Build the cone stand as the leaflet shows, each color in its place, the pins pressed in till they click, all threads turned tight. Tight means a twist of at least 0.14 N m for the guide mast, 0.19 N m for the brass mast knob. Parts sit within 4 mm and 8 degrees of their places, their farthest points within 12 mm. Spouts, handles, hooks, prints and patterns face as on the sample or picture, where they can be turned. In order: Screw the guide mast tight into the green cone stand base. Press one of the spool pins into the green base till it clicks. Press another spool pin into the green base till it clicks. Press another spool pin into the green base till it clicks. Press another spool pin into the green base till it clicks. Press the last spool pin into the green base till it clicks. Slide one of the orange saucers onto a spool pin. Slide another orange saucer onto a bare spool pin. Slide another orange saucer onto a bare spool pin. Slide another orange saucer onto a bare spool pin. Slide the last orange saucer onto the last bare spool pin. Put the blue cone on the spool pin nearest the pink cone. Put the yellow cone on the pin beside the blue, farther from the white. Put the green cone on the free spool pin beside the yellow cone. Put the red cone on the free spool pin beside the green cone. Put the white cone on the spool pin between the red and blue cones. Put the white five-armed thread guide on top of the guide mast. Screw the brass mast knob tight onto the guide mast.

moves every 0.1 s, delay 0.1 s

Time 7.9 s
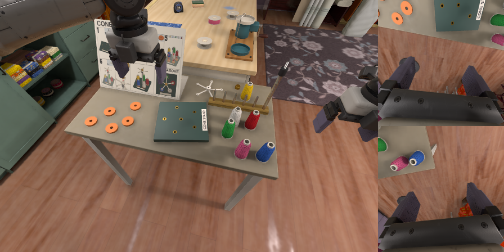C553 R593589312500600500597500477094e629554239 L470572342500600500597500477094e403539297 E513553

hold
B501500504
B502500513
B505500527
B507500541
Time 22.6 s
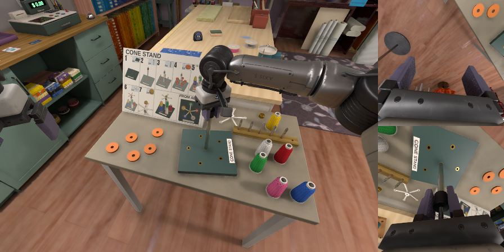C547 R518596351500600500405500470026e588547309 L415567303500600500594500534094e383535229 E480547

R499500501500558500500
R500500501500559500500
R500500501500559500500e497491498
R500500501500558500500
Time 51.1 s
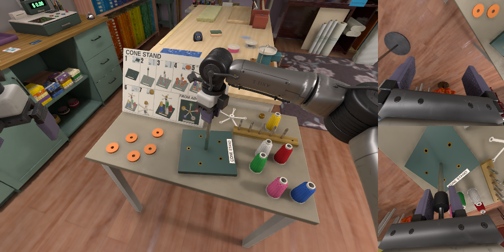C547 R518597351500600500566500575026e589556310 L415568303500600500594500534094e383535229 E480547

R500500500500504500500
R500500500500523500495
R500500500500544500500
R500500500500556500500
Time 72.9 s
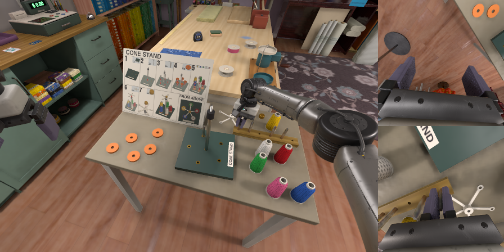C547 R558636378489598482414500552010e590575311 L415568303500600500594500534094e383535229 E480547

R495479496
R488478490e508482497
R478484480
R469493472
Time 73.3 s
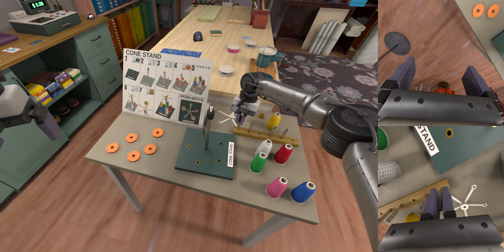C547 R555628375489598483414500552010e592570310 L415568303500600500594500534094e383535229 E480547

R464500468
R464502469
R469502473
R476503478
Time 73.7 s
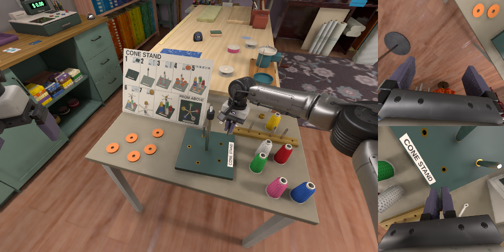C547 R540628363489598483414500552010e596566309 L415568303500600500594500534094e383535229 E480547

R484504486
R491506492
hold
R499502499
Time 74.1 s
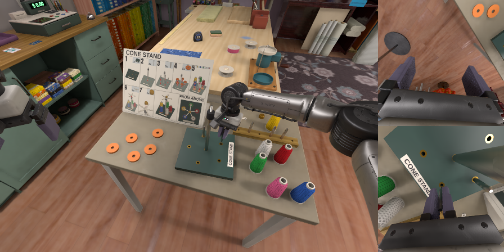C547 R534630357489598482414500552010e596567309 L415568303500600500594500534094e383535229 E480547

hold
hold
hold
R500502500
R500504500
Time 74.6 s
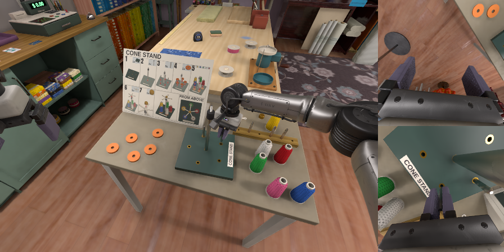C547 R534630357489598482414500552010e596567309 L415568303500600500594500534094e383535229 E480547

R500505500
R500505500
R500506500
R500506500
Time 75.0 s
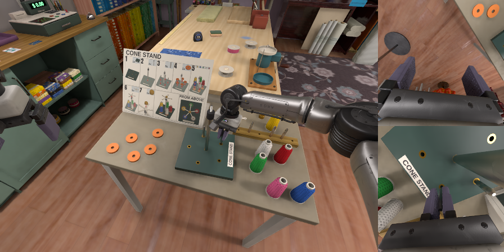C547 R534632357489598482414500552010e595568309 L415568303500600500594500534094e383535229 E480547

R500506500
R500506500
R500506500
R500507500500501500500
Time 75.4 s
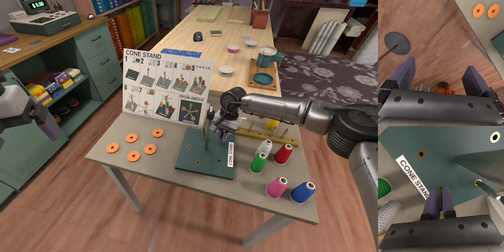C547 R534634357489598482414500552010e595569309 L415568303500600500594500534094e383535229 E480547

R500509500
R500511499
R500511500
R500514500
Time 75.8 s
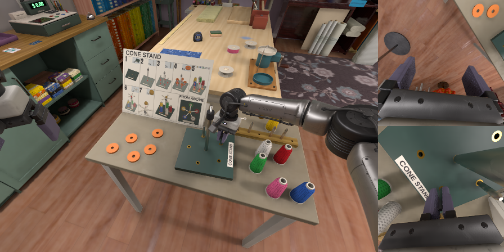C547 R534635361489598481415501552010e595569313 L415568306500600500594500534094e383535232 E480547

R500516500
R500517499
R500519499
R499500499501500500500
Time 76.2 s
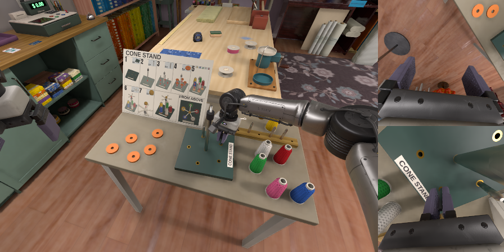C547 R534636361489597481415501552010e594570313 L415568306501600500594500534094e383535232 E480547

hold
hold
hold
hold
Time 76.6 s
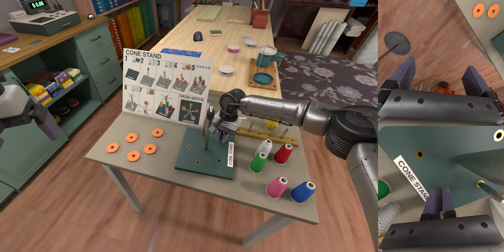C547 R534636357490598481415501552010e595570310 L415568303500600500594500534094e383535230 E480547

hold
R499497501501500500500
hold
hold
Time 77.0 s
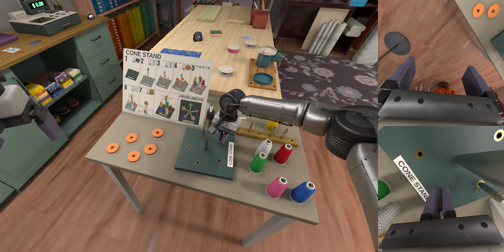C547 R534636357490598482415501552010e595570310 L415568303500600500594500534094e383535229 E480547

R500496501
hold
hold
R500500501500500500500
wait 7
R500500500500500500515
hold
hold
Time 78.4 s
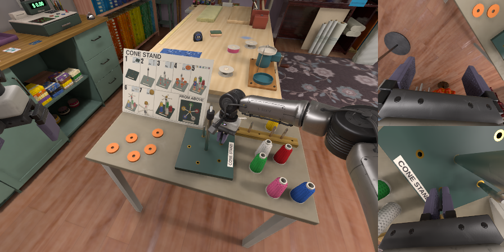C547 R534636357490598482415501552010e595570310 L415568303500600500594500534094e383535229 E480547

hold
hold
hold
R500498500
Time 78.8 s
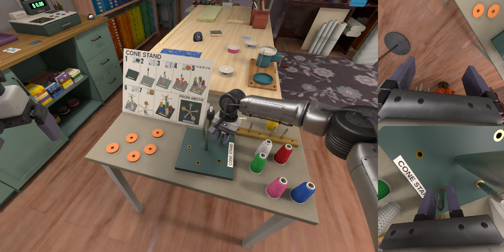C547 R534636360490598482415501552025e595570313 L415568306500600500594500534094e383535232 E480547

R500489500
R501479501501499501500
R507473502502498500500
R516474502503498498500
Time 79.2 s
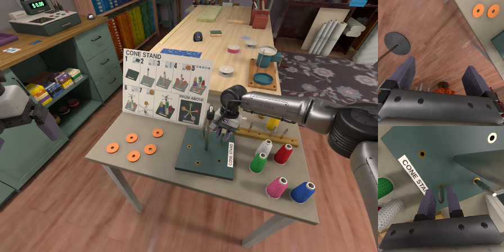C547 R535630358490598483414500552025e596568309 L415568303500600500594500534094e383535229 E480547

R532481504505497497500
R547490507507495496500
R556496508508494495500
R556497508508494496500
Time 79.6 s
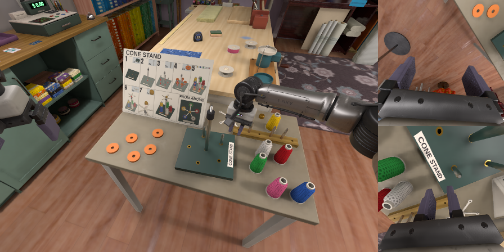C547 R549624363495599490412500547025e605564309 L415568306500600500594500534094e383535232 E480547

R555497508508494496500
R555498507508494496500e530497481
R555498508509494496500
R555499508509494496500
